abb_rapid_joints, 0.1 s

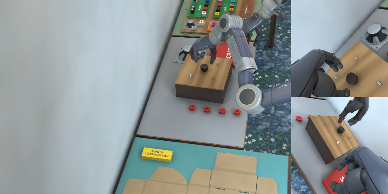R joints 89 83 -83 135 73 -67 27, 361 -228 137, 0 0 -100, 93 36 0, 15, tips 15 26 124, 15 69 125, 6 43 74, -10 40 66, -21 39 60. L joints -5 70 -56 76 33 -90 44, 544 -106 147, -1 1 -100, -95 32 1, 47, tips 15 -16 124, 24 -78 125, 7 -78 125, -10 -40 66, -22 -39 60. Torso joints 511. Base. Camera 424 1342 1288, 19 -71 -67, -98 -17 -10
T_ROB_R: MoveAbsJ [88.6,82.6,-82.7,135.3,73.4,-66.8,27.1], vmax, fine, tool0;
T_ROB_R: g_MoveTo 15.3;
T_ROB_R: Set_thumb [15.3,25.6,124.2];
T_ROB_R: Set_index [15.2,68.6,125.4];
T_ROB_R: Set_middle [6.4,43.3,73.8];
T_ROB_R: Set_ring [-9.7,40.1,65.9];
T_ROB_R: Set_little [-21.5,38.9,59.5];
T_ROB_L: MoveAbsJ [-5.4,70.3,-56.5,76.0,32.6,-89.7,43.6], vmax, fine, tool0;
T_ROB_L: g_MoveTo 47.5;
T_ROB_L: Set_thumb [15.2,-15.8,124.2];
T_ROB_L: Set_index [23.6,-78.2,125.2];
T_ROB_L: Set_middle [6.8,-78.4,124.9];
T_ROB_L: Set_ring [-9.9,-40.2,66.3];
T_ROB_L: Set_little [-21.7,-38.9,59.7];
Set_torso [511.4];
Set_base [0.0,0.0,0.0];

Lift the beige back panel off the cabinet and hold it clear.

T_ROB_R: MoveAbsJ [88.7,82.6,-82.6,135.3,73.6,-66.9,27.0], vmax, fine, tool0;
T_ROB_R: g_MoveTo 15.4;
T_ROB_R: Set_thumb [15.0,26.1,124.2];
T_ROB_R: Set_index [15.0,67.8,125.3];
T_ROB_R: Set_middle [6.3,43.3,73.7];
T_ROB_R: Set_ring [-9.7,40.0,65.9];
T_ROB_R: Set_little [-21.2,39.2,59.6];
T_ROB_L: MoveAbsJ [-6.8,70.5,-56.3,74.5,32.4,-88.4,43.4], vmax, fine, tool0;
T_ROB_L: Set_thumb [15.2,-16.1,124.3];
T_ROB_L: Set_index [23.7,-77.6,125.3];
T_ROB_L: Set_middle [6.3,-77.9,125.1];
T_ROB_L: Set_ring [-9.3,-39.9,66.3];
T_ROB_L: Set_little [-21.1,-38.9,58.9];
